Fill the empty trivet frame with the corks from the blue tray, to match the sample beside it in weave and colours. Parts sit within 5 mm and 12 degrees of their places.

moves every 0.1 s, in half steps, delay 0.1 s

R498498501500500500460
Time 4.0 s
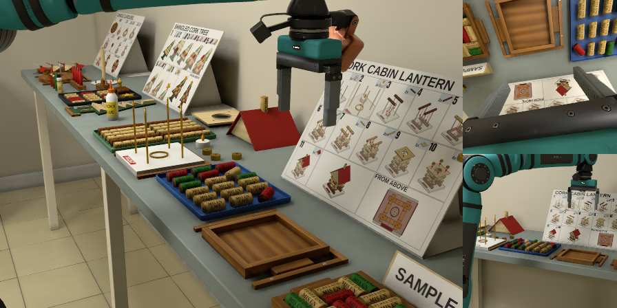C518 R533558474500600500449500586110

R488504507500510500460
R471514512500524500460
R444534527500554500472
R413560541500586500500
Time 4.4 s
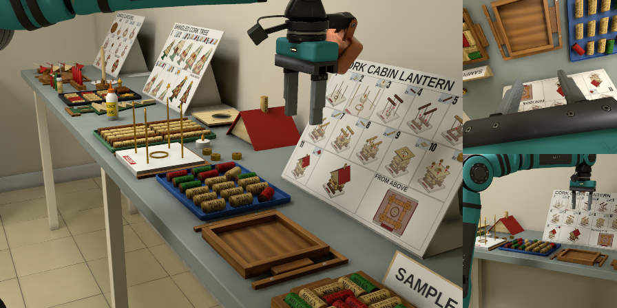C518 R530560476500600500458500591050

R393584552500612500500
R381600557500628500500
R379610558500634500500
R381618557500636500500
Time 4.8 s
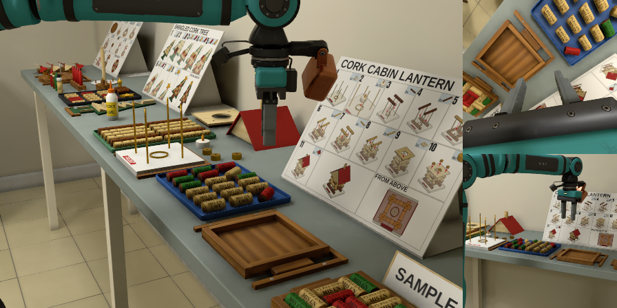C518 R514575484500600500519500598050

R388618555500632500500
R398614549500624500500
R418598538500606500500
R440576528500580500500
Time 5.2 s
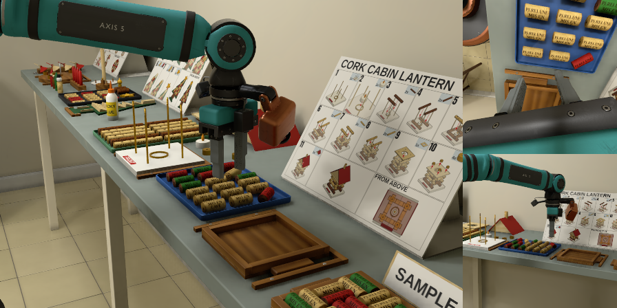C518 R497594492500600500580500560050

R464550516500552500500
R481526509
hold
hold
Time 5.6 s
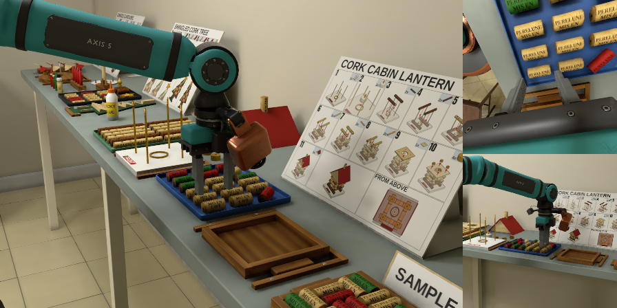C518 R494599494500600500589500546050

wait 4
R496496499
hold
hold
hold
R498500501
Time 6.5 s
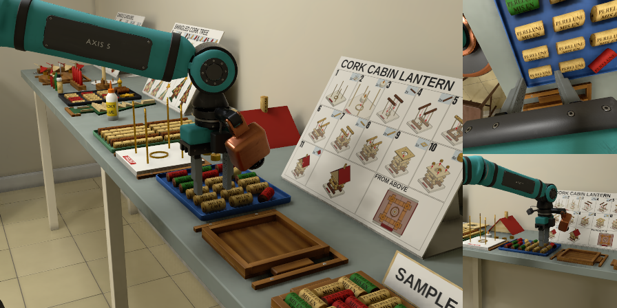C518 R493599494500600500589500546050

R498512501
R499528502
R499532502
R499530502
R498518499
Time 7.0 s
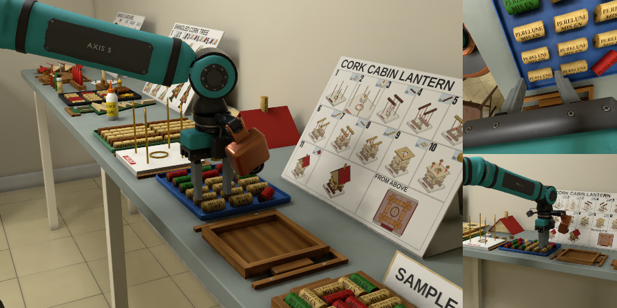C518 R493603494500600500589500546050

R498510499
hold
hold
R498500499501500498490
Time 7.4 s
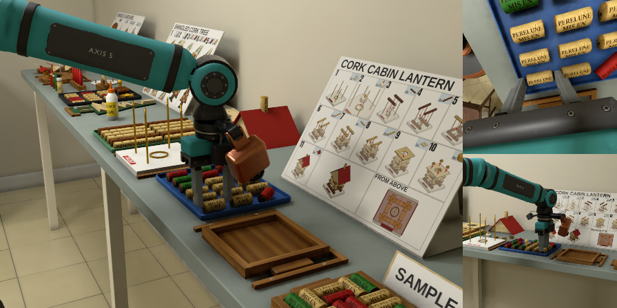C518 R493605494500600500589500546050

hold
hold
hold
R498474501
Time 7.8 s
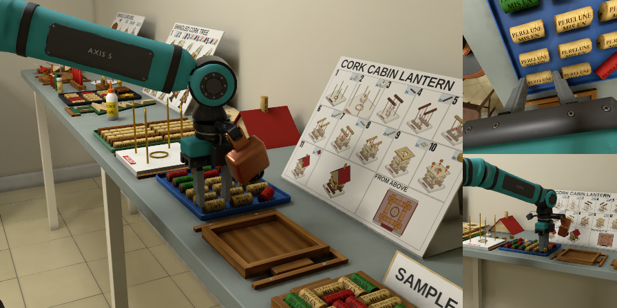C518 R493605494500600500589500546043

R499452498
R506436487
R517436470
R538450440
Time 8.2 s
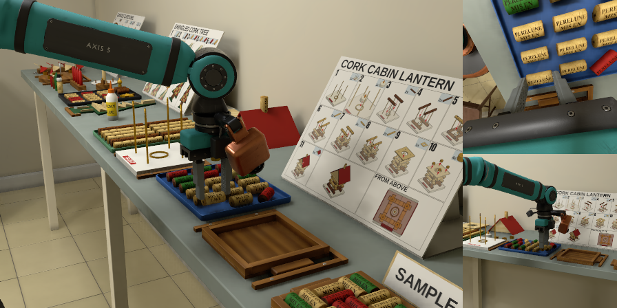C518 R494599493501600500589499546043

R557466413
R567490399
R567508399
R554518416
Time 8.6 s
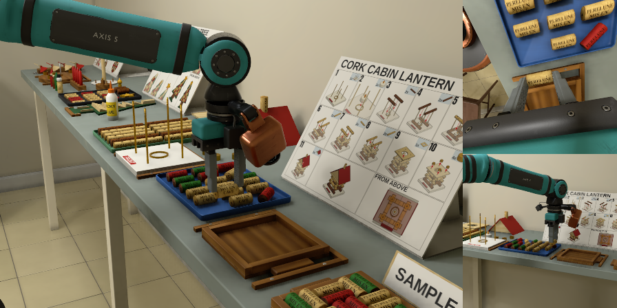C518 R502594481500600501589499546043

R537518438
R521512463
hold
hold
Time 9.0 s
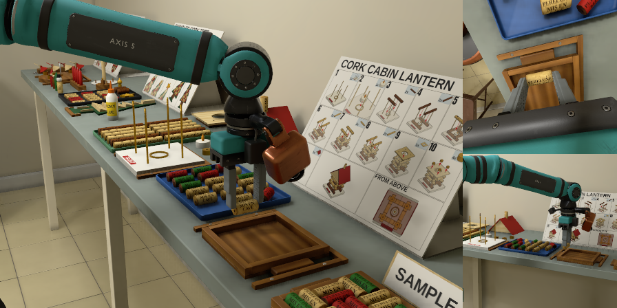C518 R509597471500600501589500546043

hold
hold
R498514499
R498530499
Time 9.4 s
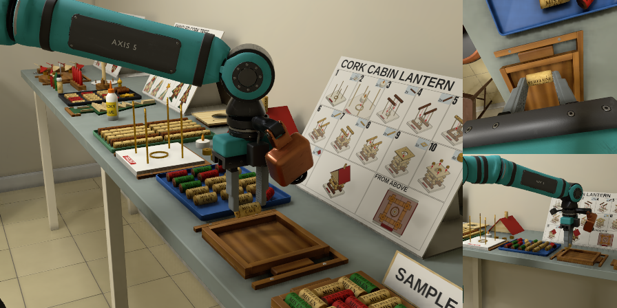C518 R509597471500600500589499546043

R498538499
R496534501
R496524501
R496514501
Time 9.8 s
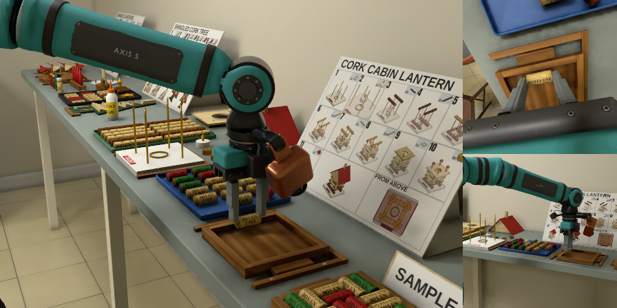C518 R509603471500600500589500546043

R498506501
R498502501500500500510
R498500501500500500507
hold
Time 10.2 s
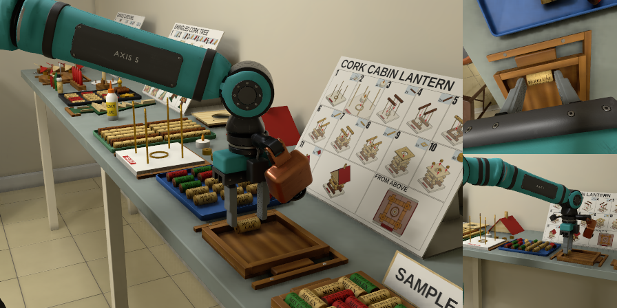C518 R509604471500600500589500546052

hold
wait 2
R498482501
R497468503
R492454521
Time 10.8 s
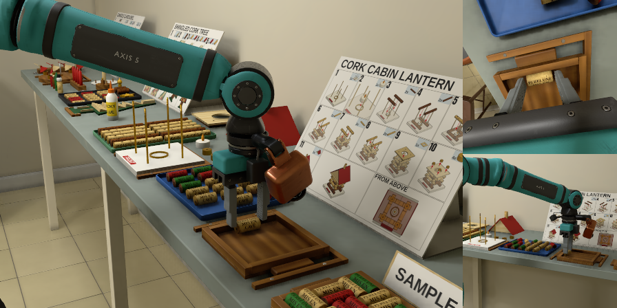C518 R509604471500600500589500546050

R482450547500498500500
R468456593500496500500
R456466635500494500500
R447480666500492500500
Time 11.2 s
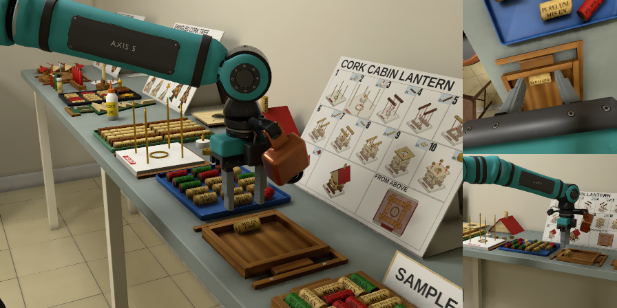C518 R506596482500600500588500547050

R443490679500492500500
R441494685500492500500
R441498685502492501500
R444508675502492501500
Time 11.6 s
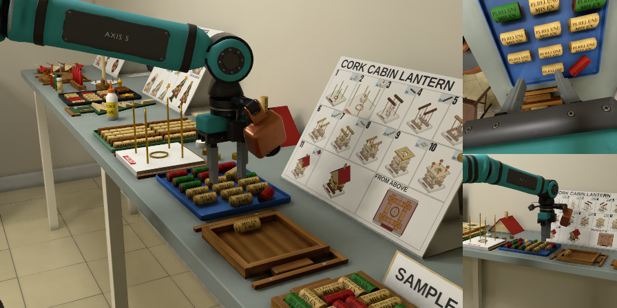C518 R498595506500600499586500550050

R446516661502492501500
R456520629
R468518595
R482512555
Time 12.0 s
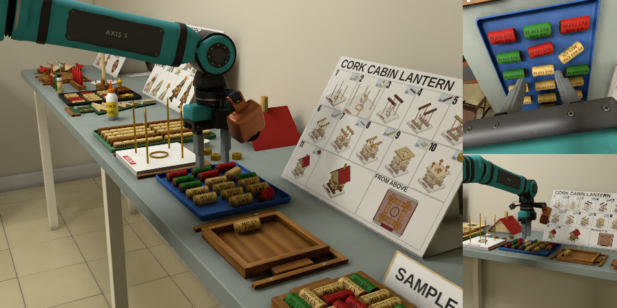C518 R491597530500600499584500554050

R490506528
hold
hold
hold
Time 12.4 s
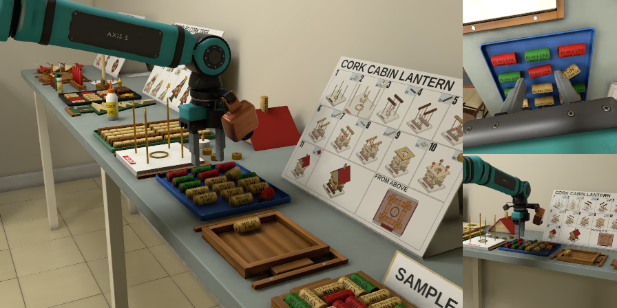C518 R489599535500600500584500554050

hold
R500514500500498500500
R500530500
R500536500
R498532499
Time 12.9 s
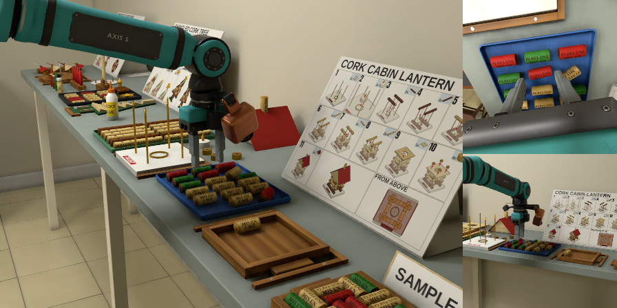C518 R490601535500600500584500555050

R498520499
hold
hold
hold
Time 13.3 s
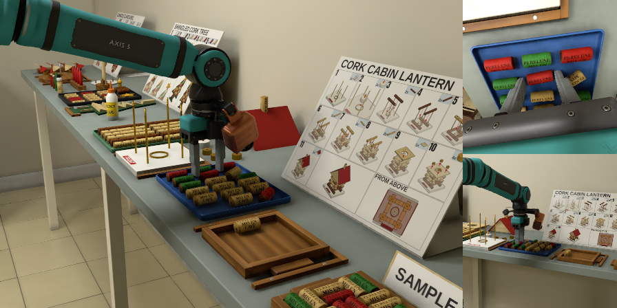C518 R490605535500600500584500555050

R498498499500500500490
hold
hold
hold
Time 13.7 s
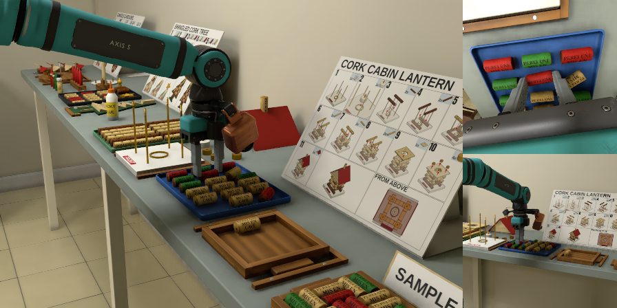C518 R490605535500600500584500555043

R498498499500500500497
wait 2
R498474499
R499452498
R503436482
R510438459
R524450417502504501500
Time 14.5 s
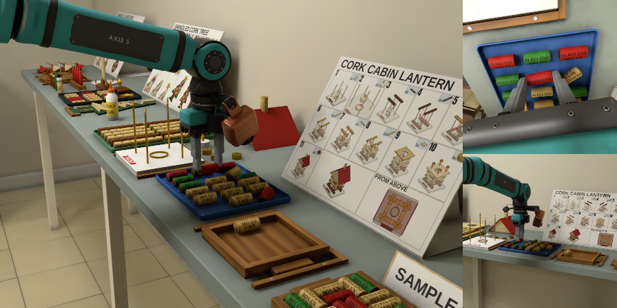C518 R490599534500600500584500555043

R537466382500506500500
R545480353500506500500
R549490341498506499500
R550494336498506499500
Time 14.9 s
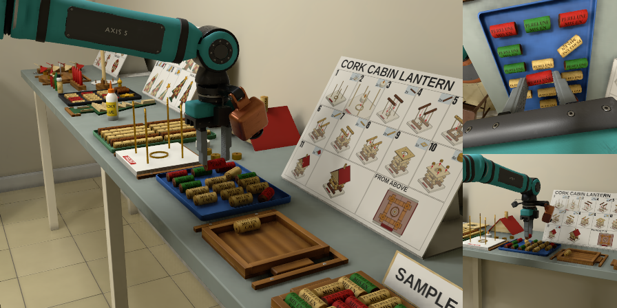C518 R495594517500600501585500553043

R550498336498508499500
R550498336498508499500
R550502336498508499500
R546508343
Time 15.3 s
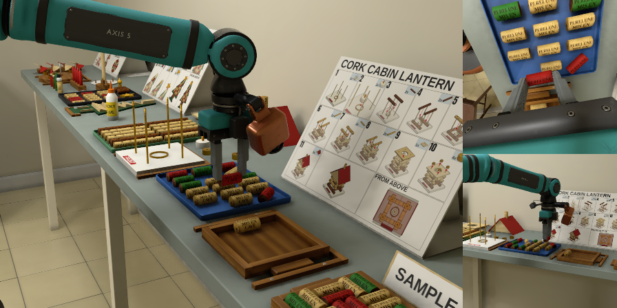C518 R503593492499600501587500549043

R542516356498506499500
R534520385
R525520416496504499500
R513512450
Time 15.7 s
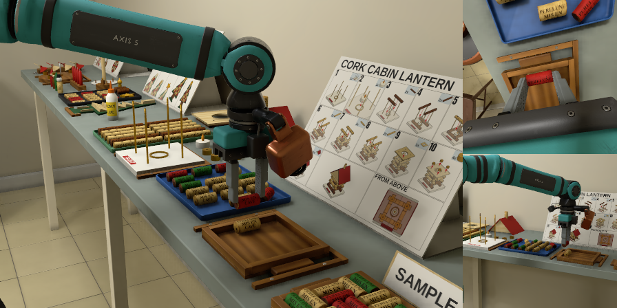C518 R511596469499600501589500546043

hold
hold
hold
hold
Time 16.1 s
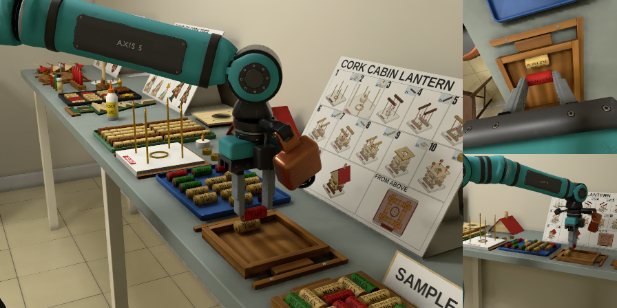C518 R511597466500600500589500546043

hold
R498516501
R498532501
R498540501
R498534501
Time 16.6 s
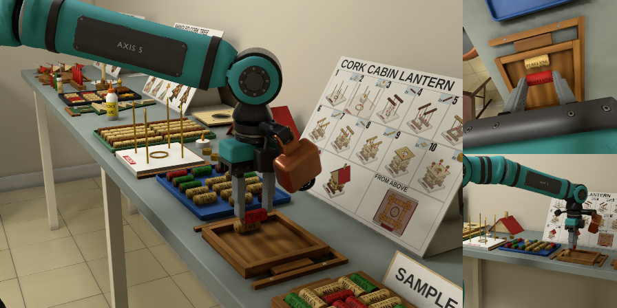C518 R511601466500600500589500546043

R498522499
R498514501
hold
R498502501501500498510
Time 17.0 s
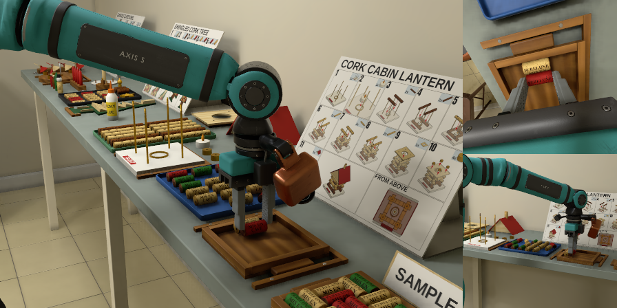C518 R511604466500600500589500546043

R498498499501500498507
hold
hold
hold
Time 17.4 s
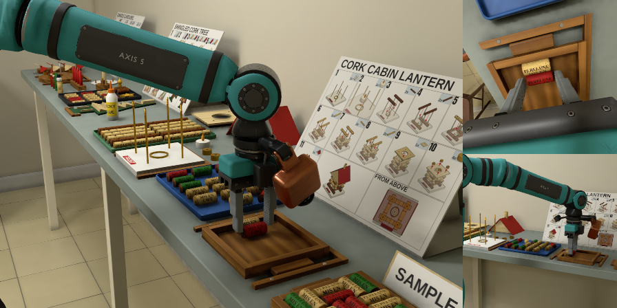C518 R512604466500600500589500546050

hold
R498484501
R495468503
R487454515
R475450534
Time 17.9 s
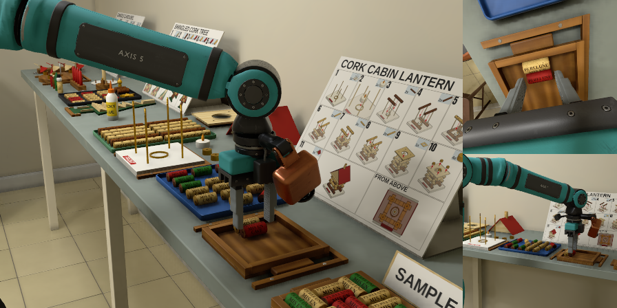C518 R511601467501600500589499546050

R457456567
R440468599
R425480620
R418490630
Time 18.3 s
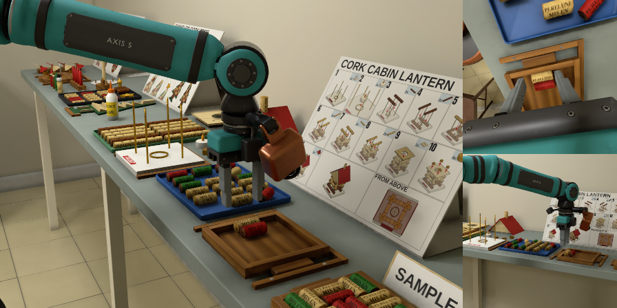C518 R504596479501600500589500546050

R419504626502500501500
R426514616
R439518593
R456518566
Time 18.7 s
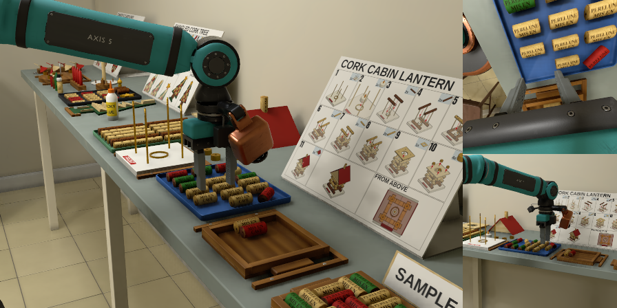C518 R493597497501600500589500546050

R474512540
hold
R493502508
hold
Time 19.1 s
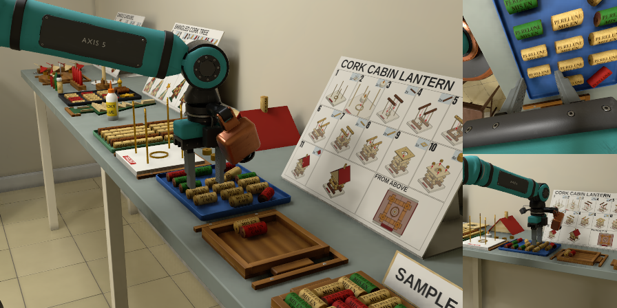C518 R490599502500600500589500546050

hold
hold
R498514499
R498528499
R498534499
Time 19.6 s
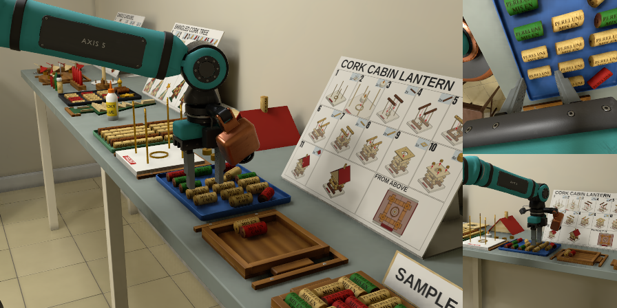C518 R489601502500600500589500546050

R498530499
R498520499
hold
hold
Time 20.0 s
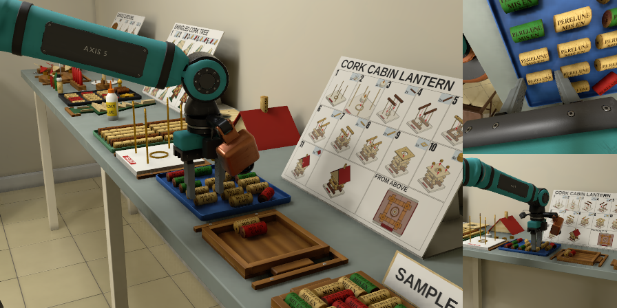C518 R489605502500600500589500546050

R498500501
R498500501500500500490
hold
R498498499
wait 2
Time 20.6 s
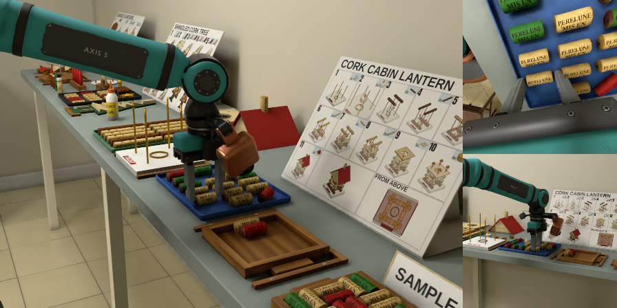C518 R489605502500600500589500546050

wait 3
R498498499500500500496
hold
hold
R498474499
R499452498
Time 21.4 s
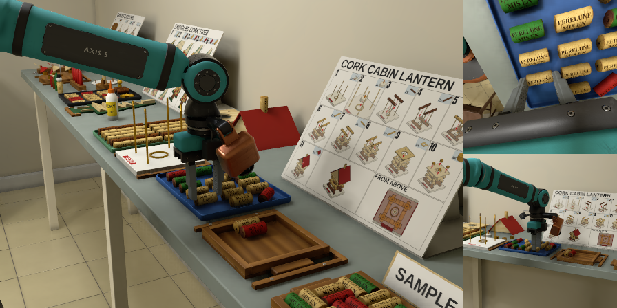C518 R489604502500600500589500546043

R508436481
R520438460
R545452419
R567466384
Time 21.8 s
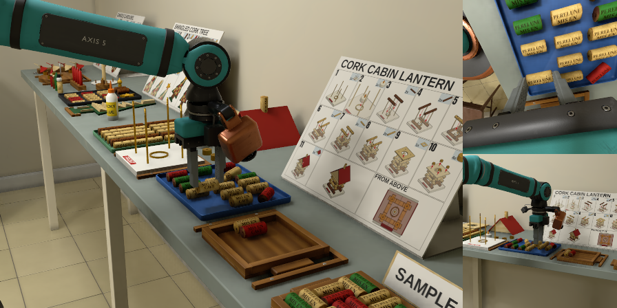C518 R493595495500600501589500546043

R582480357
R588490342
R592496337
R592498337
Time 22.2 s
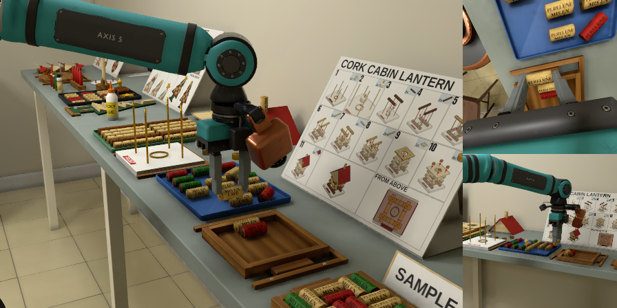C518 R505593475500600501589500546043

R587508344
R577518358
R561522386
R543518417
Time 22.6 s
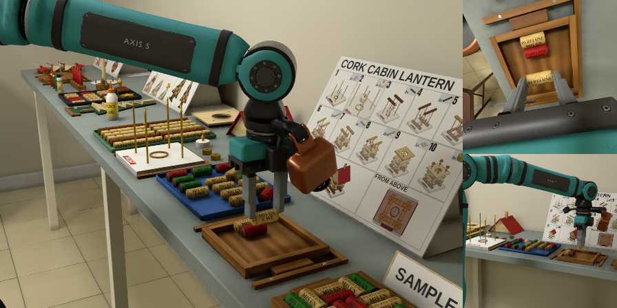C518 R518596453500600501589500546043

R525512451
hold
hold
hold
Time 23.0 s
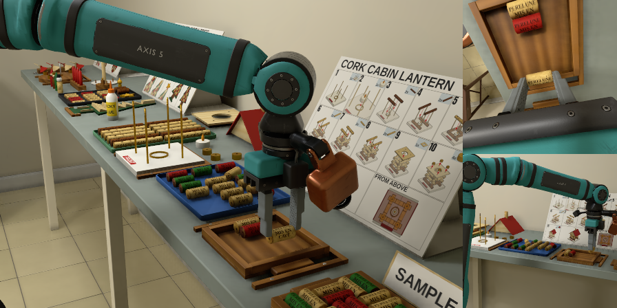C518 R521597447500600500589500546043

hold
hold
R498514501
R498530501
R498538499
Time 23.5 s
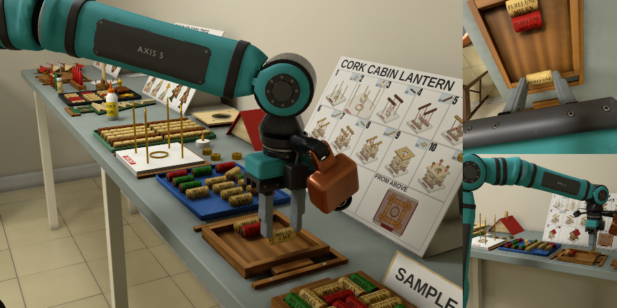C518 R521599447500600500589500546043

R498534499
R498522499
R498514499
hold
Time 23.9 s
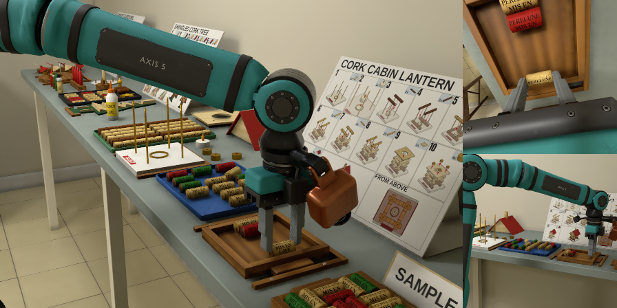C518 R522604447500600500589500546043

R498502499500500500510
R498498501500500500507
hold
hold
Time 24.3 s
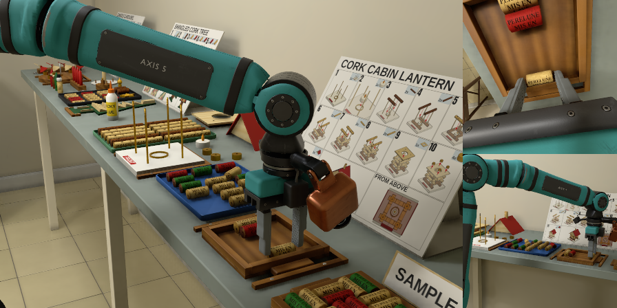C518 R522605447500600500589500546050

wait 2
R498484499
R497468503
R489454517
R476450539
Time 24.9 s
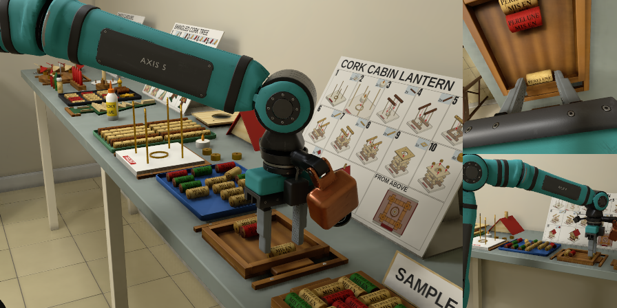C518 R521601447500600500589500546050

R455456576
R436466612
R422478638
R415488648
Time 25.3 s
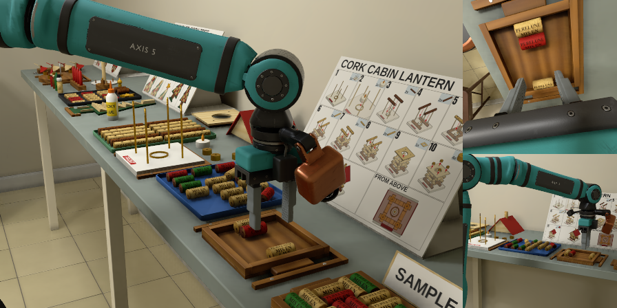C518 R515596458500600500589500546050

R412494651
R411496653
R411498655
R411498655
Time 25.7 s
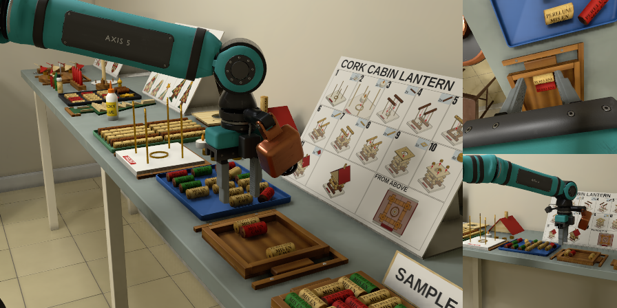C518 R502595481500600500589500546050

R411498655
R411498655
R411498653
R411500653
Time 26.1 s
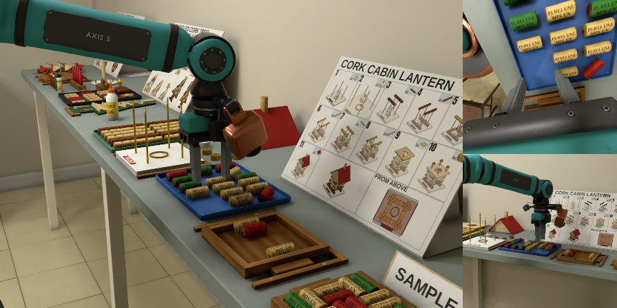C518 R489595505500600499589500546050

R415508646
R421516633
R437520607
R454518578
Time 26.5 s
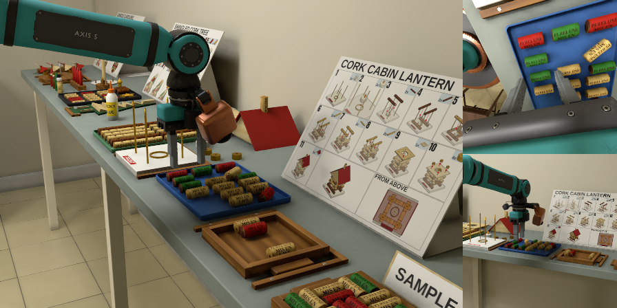C518 R477597527500600499589500546050

R474512546
hold
hold
hold
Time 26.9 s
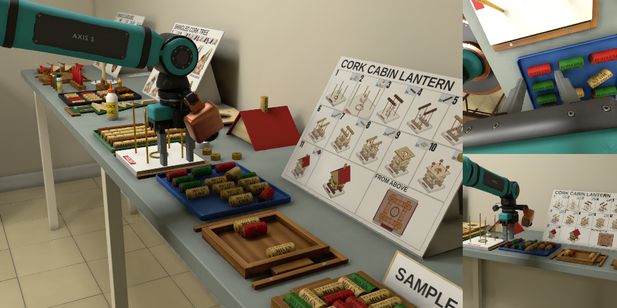C518 R473599535500600500589500546050

hold
R498498499
R498500499
R498514499
R498528499
R498534499
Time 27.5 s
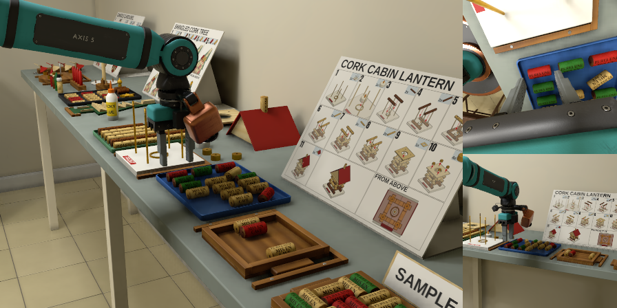C518 R473600535500600500589500546050

R498530499
R498520499
hold
R498504499
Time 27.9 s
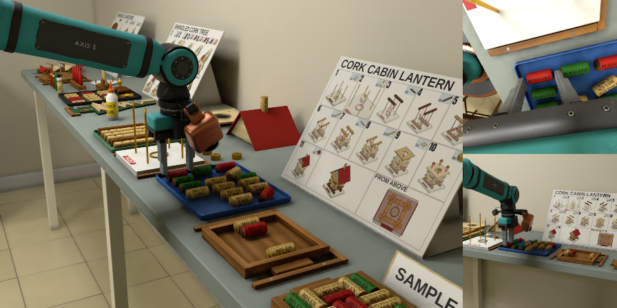C518 R472605535500600500589500546050

hold
R498500499500500500490
hold
hold
